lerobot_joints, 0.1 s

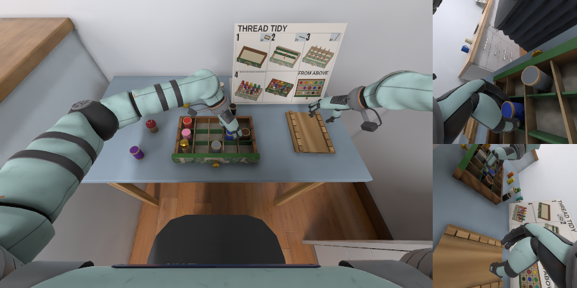R joints 91 94 -104 109 109 -33 -22, 491 -363 113, 14 -21 -97, 62 78 -8, 39, tips 12 13 104, 17 65 106, 3 65 105. L joints 76 26 -67 78 125 -79 -60, 465 -55 56, 21 -13 -97, 71 71 6, 32, tips 12 -14 105, 18 -59 106, 3 -59 106. Torso joints 242. Base. Head 0 52. Camera 133 -2 532, 51 0 -86, 0 -100 0
{"right_j1.pos": 91.4, "right_j2.pos": 94.2, "right_j3.pos": -103.7, "right_j4.pos": 108.9, "right_j5.pos": 109.4, "right_j6.pos": -32.7, "right_j7.pos": -21.6, "right_grip.pos": 49, "right_thumb_x.pos": 12.3, "right_thumb_y.pos": 13.5, "right_thumb_z.pos": 104.4, "right_index_x.pos": 17.3, "right_index_y.pos": 65.4, "right_index_z.pos": 105.8, "right_middle_x.pos": 3.3, "right_middle_y.pos": 65.0, "right_middle_z.pos": 105.3, "left_j1.pos": 75.8, "left_j2.pos": 26.1, "left_j3.pos": -67.1, "left_j4.pos": 77.6, "left_j5.pos": 124.8, "left_j6.pos": -78.9, "left_j7.pos": -60.1, "left_grip.pos": 40, "left_thumb_x.pos": 12.3, "left_thumb_y.pos": -14.2, "left_thumb_z.pos": 104.7, "left_index_x.pos": 18.0, "left_index_y.pos": -59.1, "left_index_z.pos": 106.1, "left_middle_x.pos": 3.0, "left_middle_y.pos": -59.0, "left_middle_z.pos": 105.5, "t1.pos": 242.3, "forward.pos": 0.0, "left.pos": 0.0, "turn_left.pos": 0.0, "pan.pos": -0.1, "tilt.pos": 51.6}

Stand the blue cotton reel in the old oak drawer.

{"right_j1.pos": 91.4, "right_j2.pos": 94.2, "right_j3.pos": -103.7, "right_j4.pos": 108.9, "right_j5.pos": 109.4, "right_j6.pos": -32.7, "right_j7.pos": -21.6, "right_grip.pos": 49, "right_thumb_x.pos": 12.4, "right_thumb_y.pos": 13.4, "right_thumb_z.pos": 104.4, "right_index_x.pos": 17.3, "right_index_y.pos": 65.4, "right_index_z.pos": 105.8, "right_middle_x.pos": 3.4, "right_middle_y.pos": 65.1, "right_middle_z.pos": 105.3, "left_j1.pos": 75.8, "left_j2.pos": 26.1, "left_j3.pos": -67.1, "left_j4.pos": 77.6, "left_j5.pos": 124.8, "left_j6.pos": -78.9, "left_j7.pos": -60.1, "left_grip.pos": 52, "left_thumb_x.pos": 12.3, "left_thumb_y.pos": -9.2, "left_thumb_z.pos": 104.7, "left_index_x.pos": 18.0, "left_index_y.pos": -66.1, "left_index_z.pos": 106.1, "left_middle_x.pos": 3.0, "left_middle_y.pos": -66.0, "left_middle_z.pos": 105.5, "t1.pos": 242.3, "forward.pos": 0.0, "left.pos": 0.0, "turn_left.pos": 0.0, "pan.pos": -0.1, "tilt.pos": 51.6}
